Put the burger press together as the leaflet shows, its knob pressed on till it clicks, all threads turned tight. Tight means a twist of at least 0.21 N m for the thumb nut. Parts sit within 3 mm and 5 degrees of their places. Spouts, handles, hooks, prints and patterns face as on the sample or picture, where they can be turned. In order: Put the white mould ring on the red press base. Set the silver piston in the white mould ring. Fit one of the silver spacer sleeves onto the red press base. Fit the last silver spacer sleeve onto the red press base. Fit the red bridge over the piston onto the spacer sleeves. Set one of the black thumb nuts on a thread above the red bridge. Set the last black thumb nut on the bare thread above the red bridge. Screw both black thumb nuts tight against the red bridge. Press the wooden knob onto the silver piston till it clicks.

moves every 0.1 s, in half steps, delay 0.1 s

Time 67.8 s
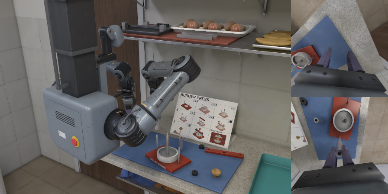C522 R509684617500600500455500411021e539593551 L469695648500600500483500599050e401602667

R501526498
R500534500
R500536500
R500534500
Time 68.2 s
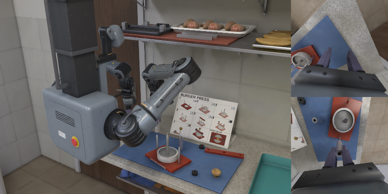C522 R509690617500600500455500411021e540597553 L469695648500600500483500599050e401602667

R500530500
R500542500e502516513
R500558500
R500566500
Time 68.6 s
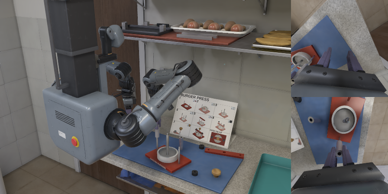C522 R509699617500600500455500411021e541602556 L469695648500600500483500599050e401602667

R500570500
R500564500
R500556500
R500538500
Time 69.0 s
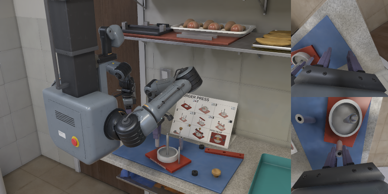C522 R509713617500600500455500411021e543611560 L469695648500600500483500599050e401602667

R500522500
hold
hold
hold
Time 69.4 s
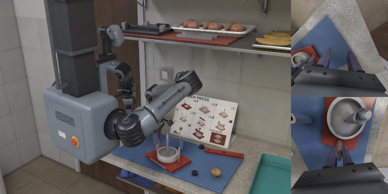C522 R509718617500600500455500411021e543613561 L469695648500600500483500599050e401602667

R500500500500500500519
hold
hold
hold
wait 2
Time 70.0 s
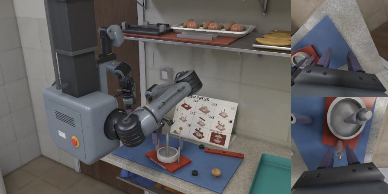C522 R509718617500600500455500411040e543613561 L469695648500600500483500599050e401602667

R500488500e495486497
R500464500
R504442500
R511428501
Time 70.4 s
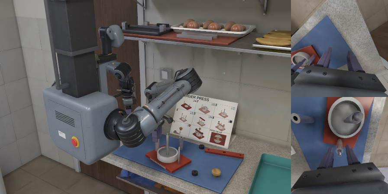C522 R510710617500600500455500411040e543608559 L469695648500600500483500599050e401602667

R532436508500500500505
R563462518
R585492523e506496489
R595516526
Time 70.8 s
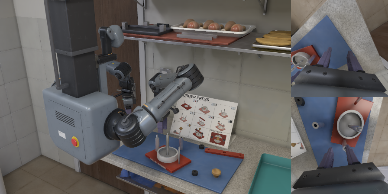C522 R522702620500600500455500411042e543603554 L469695648500600500483500599050e401602667

R593532525
R588542522
R569540519
R545532513
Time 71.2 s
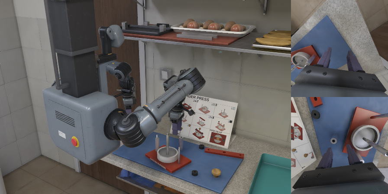C522 R541709625499600500455500411045e545610556 L469695648500600500483500599050e401602667

R521520507
R508508502
hold
hold
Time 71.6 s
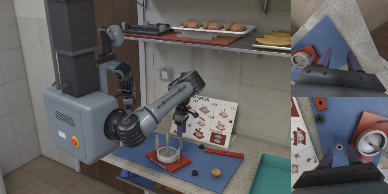C522 R544712626500600500455500411045e546612557 L469695648500600500483500599050e401602667

hold
R499510502
R499522502
R498534499
R500540500500500500466e509532505
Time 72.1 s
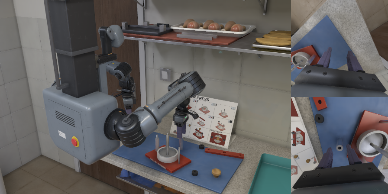C522 R544715626500600500455500411045e546614558 L469695648500600500483500599050e401602667

R500534500e509532505
R500522500
hold
hold
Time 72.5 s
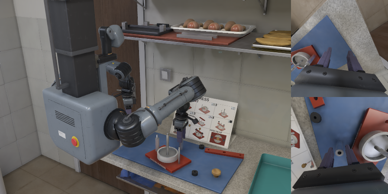C522 R544722626500600500455500411024e547619559 L469695648500600500483500599050e401602667

hold
R500500500
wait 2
R500488496
R498474490
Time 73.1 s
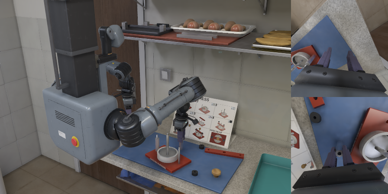C522 R544722626500600500455500411022e547618559 L469695648500600500483500599050e401602667

R496454473
R492438455
R491430441
R488430433
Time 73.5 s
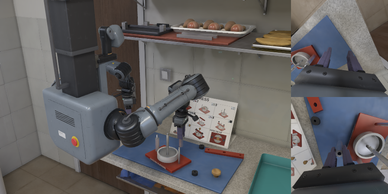C522 R542710619500600501455501411022e551610548 L469695648500600500483500599050e401602667

R487432427e512454427
R486436424e509456423
R487438423
R487440423
